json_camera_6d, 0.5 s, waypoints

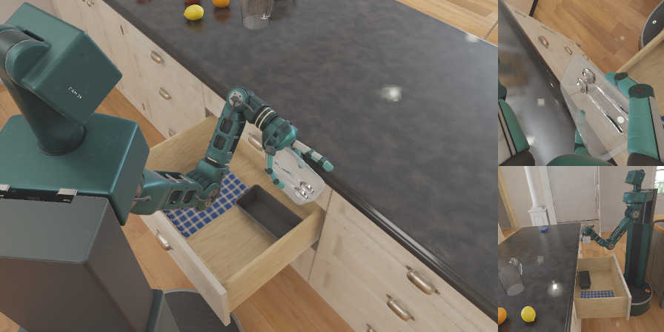R 129 18 1041, 46 82 35, -61 1 79, 129, tips 0 -116 132, 45 26 156, -45 26 156. Camera 1295, -1 -64 -77
{"arm": {"position": [0.129, 0.018, 1.041], "rotation": [-0.647, 0.574, -0.502, -0.610, 0.005, 0.792], "gripper": 0.129, "thumb": [0.000, -0.116, 0.132], "index": [0.045, 0.026, 0.156], "middle": [-0.045, 0.026, 0.156]}}

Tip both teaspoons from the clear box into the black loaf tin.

{"arm": {"position": [0.069, 0.049, 1.172], "rotation": [-0.551, 0.678, -0.487, -0.771, -0.190, 0.608], "gripper": 0.114, "thumb": [0.000, -0.116, 0.132], "index": [0.025, 0.014, 0.153], "middle": [-0.025, 0.014, 0.153]}}
